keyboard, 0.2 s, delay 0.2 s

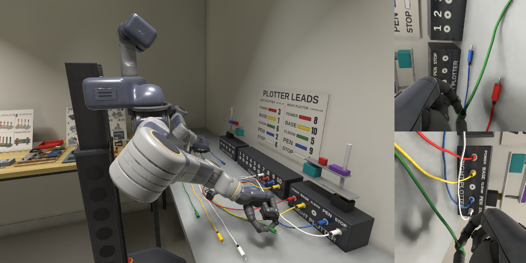R 206 419 461, 39 63 -67, 87 -1 50, 1, tips 18 35 106, 19 58 108, 7 45 62, -10 43 56, -22 42 51. L 16 423 1081, -8 72 69, -99 -2 -10, 0, tips 18 -36 106, 20 -58 109, 6 -45 63, -10 -43 56, -22 -42 51. Base. Camera 486, 0 27 96, 100 1 0

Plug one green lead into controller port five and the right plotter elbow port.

R> d12 r1 w7 q8 j1 x1 thumb 1 4 -3 index 1 -3 -3 L> d15 r2 s21 i1 e7 j1 x1
